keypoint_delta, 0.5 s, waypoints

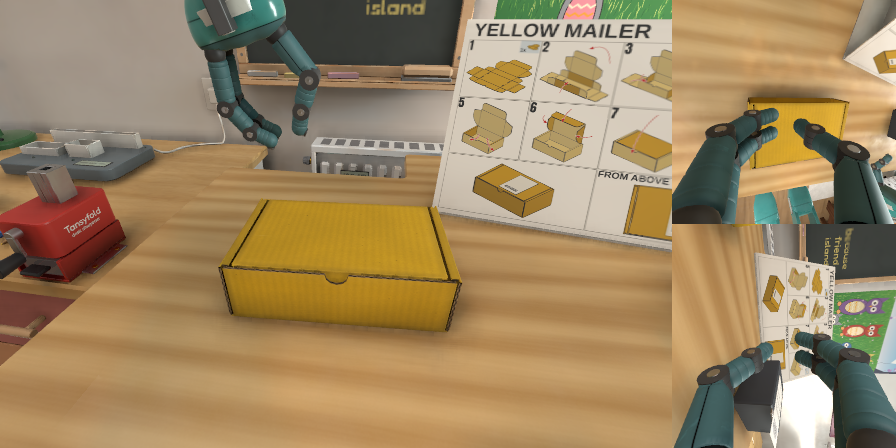R 278 162 175, 13 11 99, 2 -99 10, 23, tips 0 -21 146, 12 20 146, -12 20 146. L -60 102 367, 28 95 11, 96 -27 -10, 16, tips 0 19 145, 12 -14 147, -12 -14 147. Base. Head 0 32. Camera 266, 0 53 85, 100 0 0

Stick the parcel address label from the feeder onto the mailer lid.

R600491430500503500500493500t500501499i500501500m500500500 L501499501495502501503500500t500497500i500499500m500499500 B499500500
